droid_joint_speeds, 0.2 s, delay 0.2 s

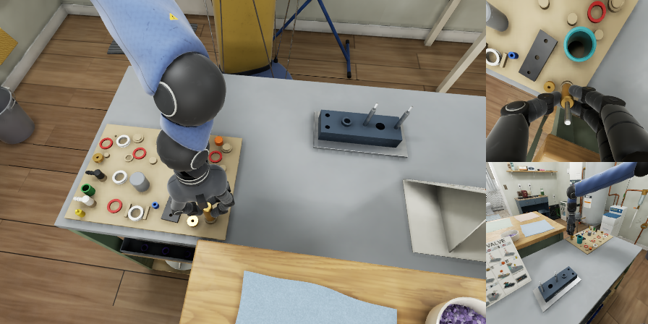R joints 102 30 -126 62 -67 22 33, 973 -391 86, 0 0 -100, -1 100 0, 12, tips 0 -21 176, 15 12 177, -15 14 178. Torso joints 674. Base. Camera 1214 -357 704, -47 11 -88, 26 96 -2

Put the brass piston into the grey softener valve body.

[0.12, -0.01, 0.05, 0.16, -0.08, -0.01, -0.06, 1.00, 0.000, 0.015, -0.011, 0.000, -0.016, -0.007, 0.000, -0.016, -0.010, 0.000, 0.000, 0.000, 0.00]
